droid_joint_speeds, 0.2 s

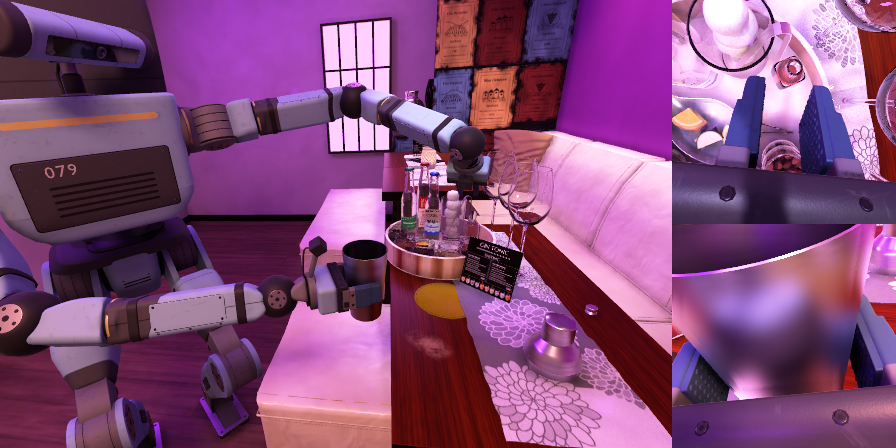R joints 51 -14 -73 57 -160 -1 -155, 615 353 865, 40 91 0, 91 -40 0, 75. L joints 110 69 -126 75 66 -96 -60, 548 777 949, -28 58 -76, 91 42 -1, 27. Torso joints 218. Camera 1031 -8 1207, -76 54 -37, 60 80 -6

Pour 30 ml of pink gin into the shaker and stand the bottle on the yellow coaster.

[0.01, 0.01, 0.01, 0.04, 0.01, 0.03, 0.01, 0.30, -0.03, 0.06, 0.06, -0.02, -0.06, 0.01, -0.07, 0.72, -0.017]
